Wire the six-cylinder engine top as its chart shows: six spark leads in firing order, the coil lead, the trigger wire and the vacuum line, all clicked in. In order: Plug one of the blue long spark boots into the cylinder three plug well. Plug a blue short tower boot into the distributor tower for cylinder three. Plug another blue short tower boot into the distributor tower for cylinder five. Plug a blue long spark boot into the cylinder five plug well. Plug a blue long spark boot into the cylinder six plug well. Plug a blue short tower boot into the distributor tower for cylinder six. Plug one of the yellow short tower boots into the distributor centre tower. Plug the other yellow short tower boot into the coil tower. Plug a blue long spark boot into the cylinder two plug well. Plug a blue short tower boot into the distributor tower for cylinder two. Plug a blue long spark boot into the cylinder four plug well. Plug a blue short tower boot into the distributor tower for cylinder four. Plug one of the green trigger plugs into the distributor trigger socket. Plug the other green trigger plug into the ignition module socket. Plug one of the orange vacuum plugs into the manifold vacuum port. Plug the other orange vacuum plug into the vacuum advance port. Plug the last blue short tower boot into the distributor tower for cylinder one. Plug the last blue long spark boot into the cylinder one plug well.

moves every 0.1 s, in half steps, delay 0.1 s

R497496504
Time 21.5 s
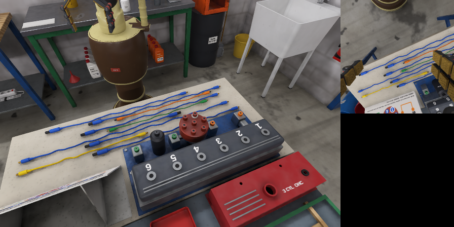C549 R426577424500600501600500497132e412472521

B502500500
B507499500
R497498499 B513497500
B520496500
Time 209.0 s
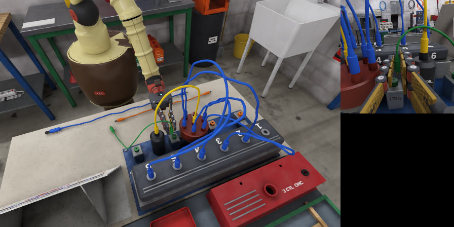C549 R498635351527500404404500473012e447539443

R502498504500496500500
R504500503500494500500
R505502502500494500500
R506502503500494500500
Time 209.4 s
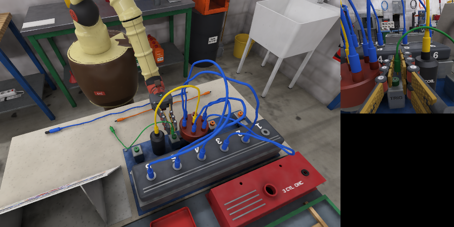C549 R499635351529500404404500471012e446539443

R505500504500494500500
R502498504
hold
hold
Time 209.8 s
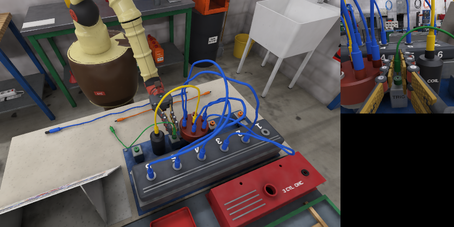C549 R501636351533500406406500467012e446539442

hold
hold
R497494504
hold
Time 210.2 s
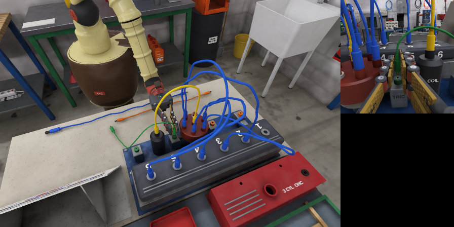C549 R501636351533500406406500467012e446539442

hold
hold
hold
R498500501
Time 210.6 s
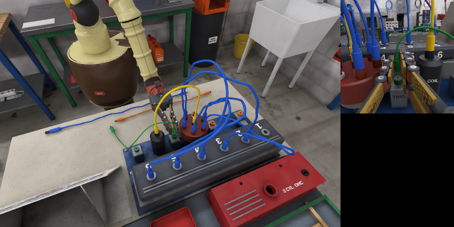C549 R501636351533500406406500467012e446539442

R498504501
R496508502
R496508502
R499506503
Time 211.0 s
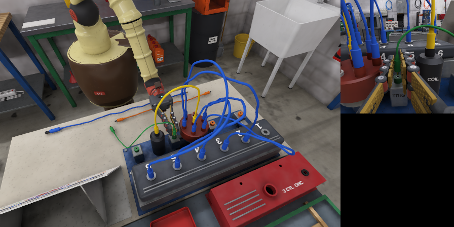C549 R501638351533500406406500467012e446540442

R498504501
hold
R498502501
hold
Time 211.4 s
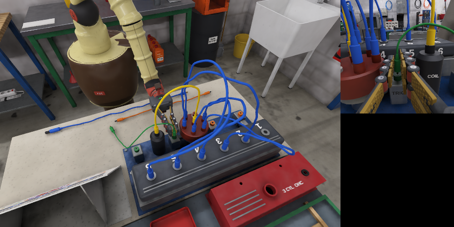C549 R500639351533500406406500467012e447542441

hold
R498506501
R498512501
R498518501
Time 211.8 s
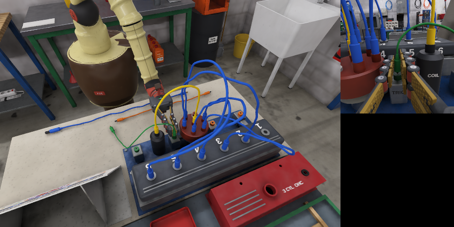C549 R501639351533500406406500467012e447542441

R498520501
R497520504
R496512502
R496502502
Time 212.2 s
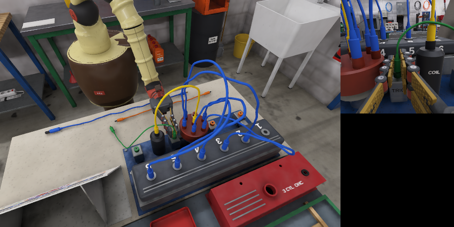C549 R501641351533498406406500467012e448545440

R496494502
hold
R497492504
hold
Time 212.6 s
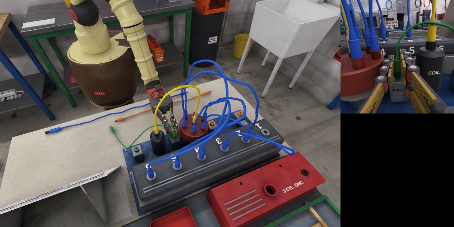C549 R501641351533500406406500467012e448543441

hold
R497494504500500500514
R497494504500500500507
hold
hold
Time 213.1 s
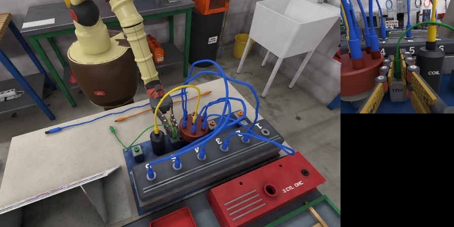C549 R501641351533500406406500467012e447543441

hold
hold
hold
R498496501
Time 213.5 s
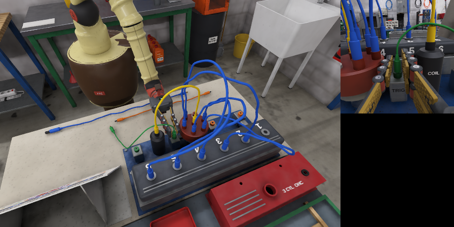C549 R501640351533500406406500467019e447543441

R493494513
R484488538502502499500
R478468555511510503500
R476436561524522507500
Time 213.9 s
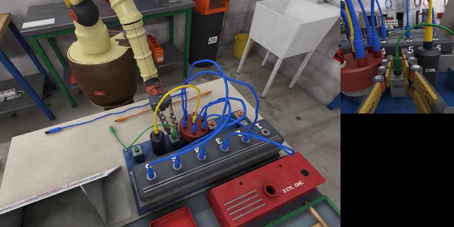C549 R499640356532502405405500468019e447541443

R472422558536536508500
R462436557544546506500
R456458553548552504500
R454470550547556499500
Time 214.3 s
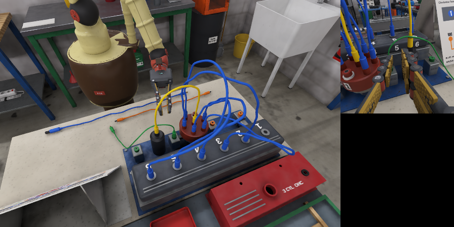C549 R492626368506528404400501494019e443518457

R451476549547558495500
R450478550545556491500
R445476550545556487500
R444478548543558483500
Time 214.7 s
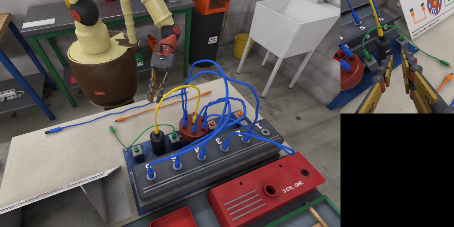C549 R482622378473557422406501533019e440503462

R445478546540558478500
R446480543537558476500
R446480538531560474500
R447482533526562472500
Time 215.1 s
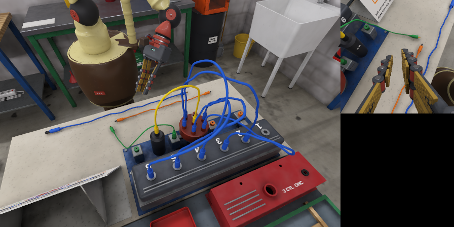C549 R471618387459580456427501568019e433494461

R449484528521566475500
R451488522516568475500
R454490516511568478500
R454492511507568483500
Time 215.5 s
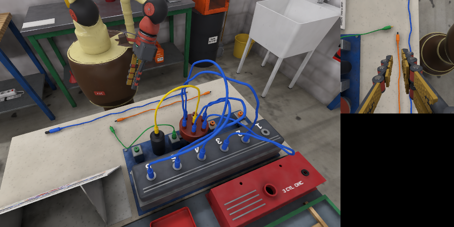C549 R460616392462592486467501594019e425489459

R457494505504570486500
R460496501501570488500
R461498496500570491500
R465500494500570496500
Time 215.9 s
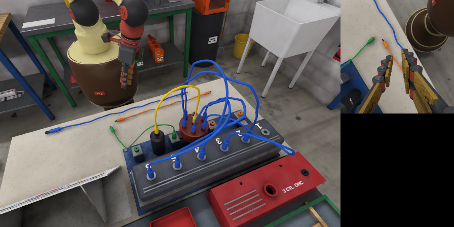C549 R452615393470595505517500599019e419488457

R467502489499570498500
R469504485501570502500
R470506482504570503500
R472506479505570504500
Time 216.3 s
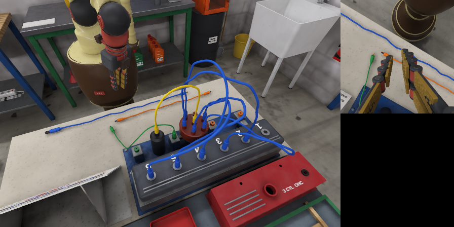C549 R446616391476596518559500581019e417489451

R473506476505568504500
R474508473507568505500
R475508470509568504500
R477510469511568503500
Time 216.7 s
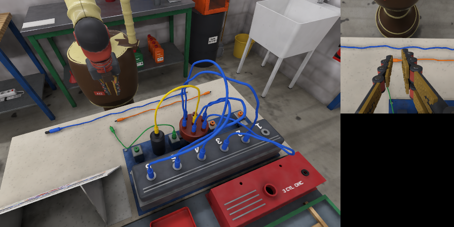C549 R440619384488593534594500535019e415492442

R477510469513568502500
R475510470513570500500
R475510470512570498500
R475508470512568496500
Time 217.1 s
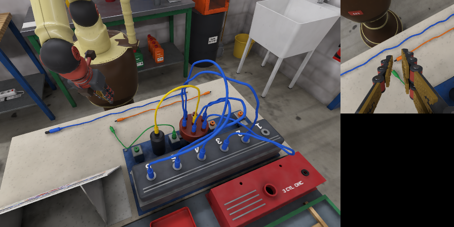C549 R436621377507589544599500485019e411496431

R474510473512568496500
R476510472511568494500
R476514472510568493500
R476518472509568491500
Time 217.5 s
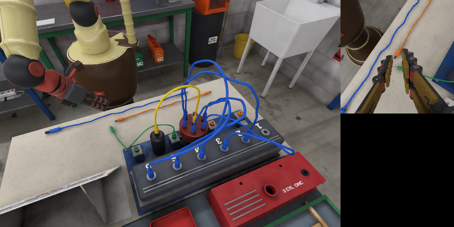C549 R431624371532585542579500439019e402499425

R476538477506562490500
R482566483504552491500
R488580491503534494500
R495574496501516497500
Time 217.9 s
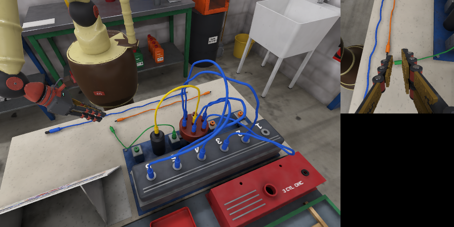C549 R427632366551580530550500413019e394503421

R497550499
R500520504
hold
R498496505
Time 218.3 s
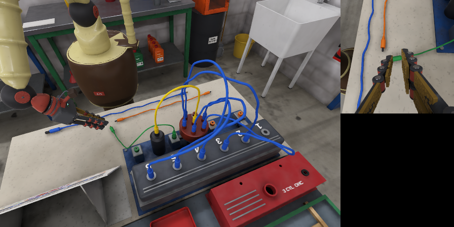C549 R426644365554580527543500410019e392509416

hold
R498498501500502500500
R498498501498508501500
R498498505498512501500
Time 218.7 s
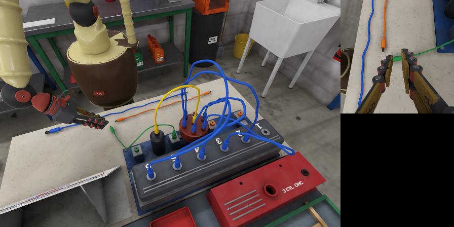C549 R426644366554580526542500409019e392509417

R498496505499514503500
R498498505499516503500
R500498504499520503500
R499498507499522503500
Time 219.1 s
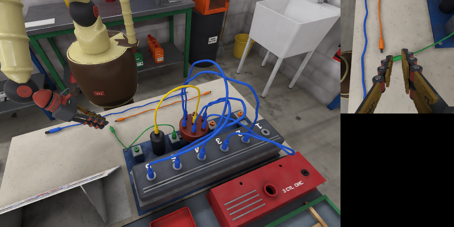C549 R426644366556581519532500405019e392507420

R499498507499522503500
R498498505499522503500
R500500504499524503500
R499500507499524503500
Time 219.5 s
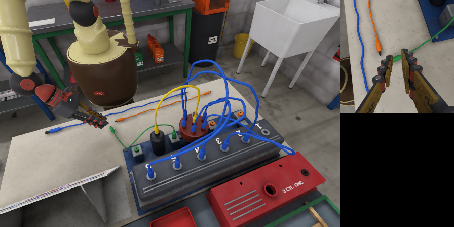C549 R427644367556582509516500401019e392504424

R499498507499522503500
R498498505499522503500
R500498504499524503500
R501500506500524504500
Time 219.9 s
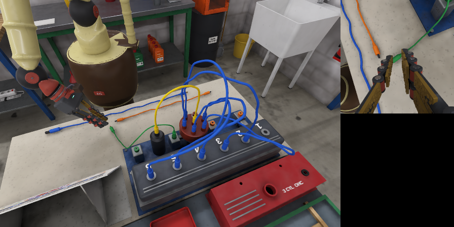C549 R427645368555584499499500400019e393502429

R501500506500524504500
R501498506499524503500
R498498505499522503500
R498498505500522504500
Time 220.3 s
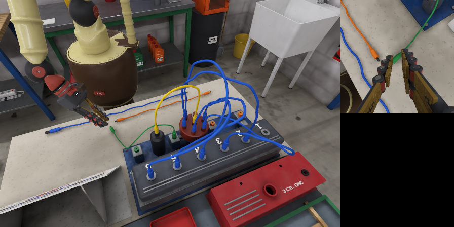C549 R428646369552585490481500402019e394499434

R501500506502524504500
R503500505501524502500
R501498506501522502500
R498498505500522504500
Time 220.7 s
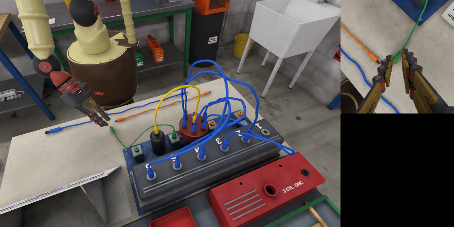C549 R428646370547587482465500407019e396498438

R500498504500524504500
R501500506501524502500
R501500506501524502500
R501500506502522504500
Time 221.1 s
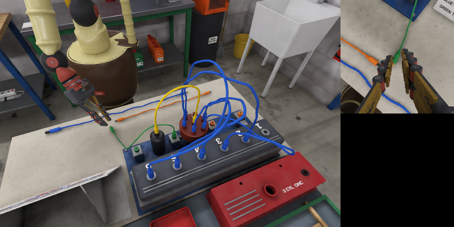C549 R428647370541588475449500414019e398496442

R502498504502522504500
R500498504503524501500
R501498506503524501500
R501498506501524502500
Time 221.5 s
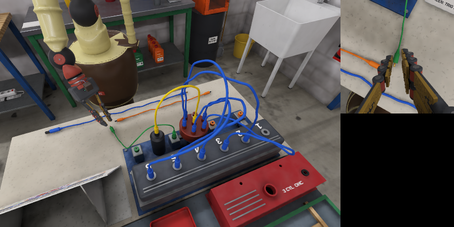C549 R429647371535589471435500424019e400495445

R501498506502522504500
R501500506504522503500
R502500504503524501500
R500500504503524501500
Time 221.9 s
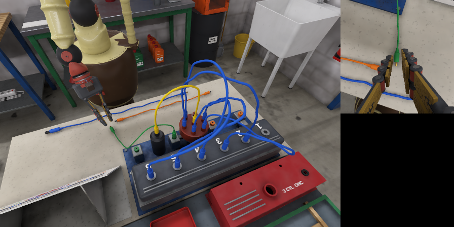C549 R429647372528590467424500434019e402494447

R501498506501522502500
R500500504502522504500
R502504504504524503500
R504516495503520501500
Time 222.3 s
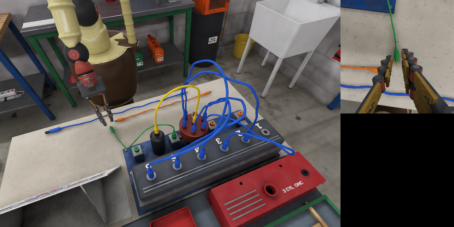C549 R430648372520591464413499450019e404494448

R508532489502514499500
R507540487
R505538488500502500500
R503530489
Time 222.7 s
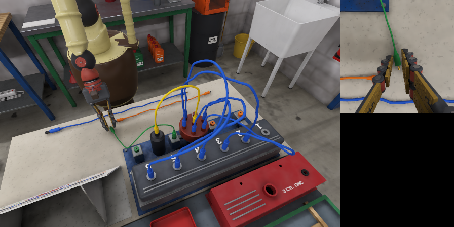C549 R432654370517592464409500458019e407499444

R502520492
R503514496
hold
hold
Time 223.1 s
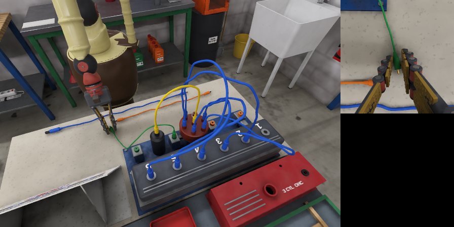C549 R432658368516592464409499459018e408503442

hold
hold
hold
hold
hold
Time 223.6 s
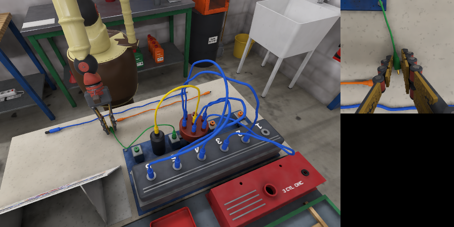C549 R432658368514592464409498459018e408502441

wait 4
R505510497503498496500e497516499
R505508497505496497500e496516502
R503506496507494501500
R503504496507494501500
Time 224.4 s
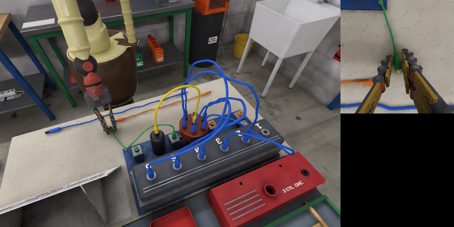C549 R432658368514593466409499458019e409502440

R503502496507496501500
R503498496507496501500
R501498497507494501500
R501498497507494501500
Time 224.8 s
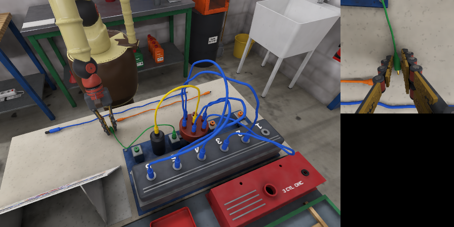C549 R432658368512596474411499455018e411497430

R501498497508496502500
R499500498508496502500
R499500498508494502500
R499502498508494502500
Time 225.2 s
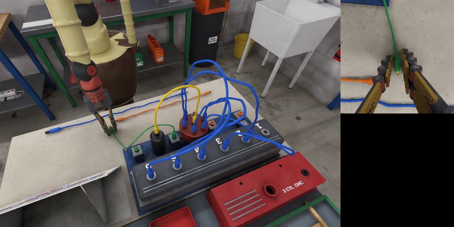C549 R432658367510597480412500452018e414494420

R501506497509496504500
R501508497507496505500
R501508497506496503500
hold
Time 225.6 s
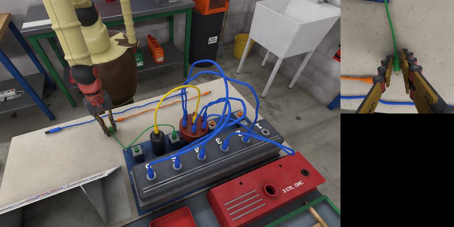C549 R432659367507599487414499449018e416493414

R503506501502498499500
R503506501
hold
hold
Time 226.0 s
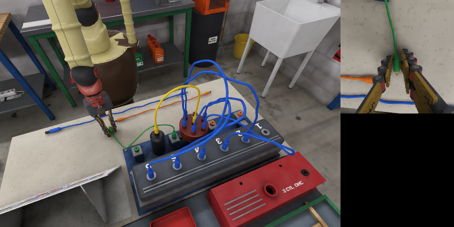C549 R432659366506599489414499449018e416494413

R504502500502500499500
R504498500504498503500
R502494499505498502500
R500492500508500502500
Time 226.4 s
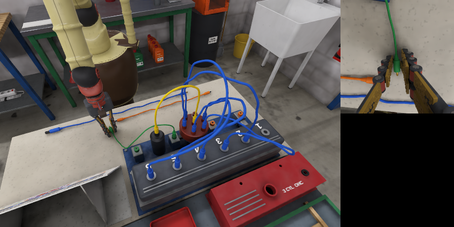C549 R433659366504600492415499448018e417494413

R496490502509500504500
R496494502507498505500
R496500502507498505500
R496502502509500504500
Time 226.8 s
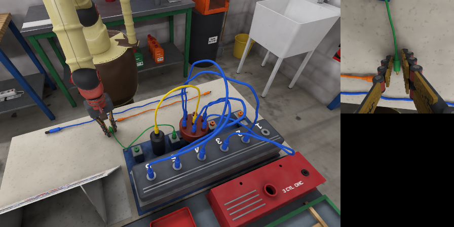C549 R432659366501600498415500448019e418495413

R498502501507500505500
R497502499505500504500
hold
hold
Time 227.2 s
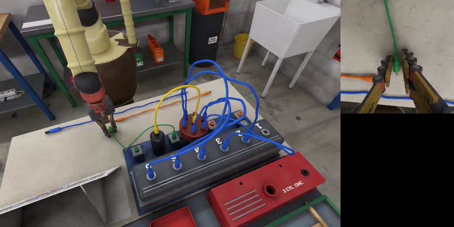C549 R432659365498600503415499448018e419497411

hold
R497498504502500499482
hold
R496498502500500500500
